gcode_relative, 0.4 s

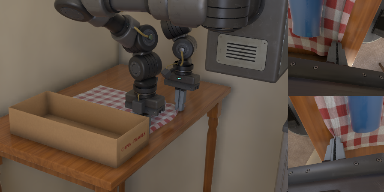R 334 -160 14, 1 5 -100, 100 -6 0, 3. L 344 71 14, 0 -5 -100, -100 6 0, 2. Base. Camera -249 1207 628, 43 -82 -36, -88 -48 3

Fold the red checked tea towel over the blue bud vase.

T1 G91 G1 X12.2 Y-0.5 Z21.8 A0.0 B0.0 C0.0 S0.0
T2 G91 G1 X12.3 Y-1.0 Z21.7 A0.0 B0.0 C0.0 S0.0
